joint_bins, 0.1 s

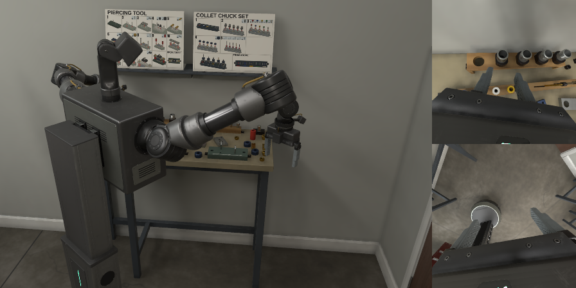R joints -33 131 31 111 -69 28 138, 453 -443 317, 0 0 -100, 0 -100 0, 110. L joints 94 75 -118 86 -30 -19 -62, 584 659 133, 62 25 -74, 38 -92 0, 47. Torso joints 864. Base. Camera -645 -1126 1032, 65 60 -46, 68 -73 1

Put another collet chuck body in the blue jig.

128 128 128 128 128 128 128 255 124 122 128 116 131 134 127 108 128 128 128 128
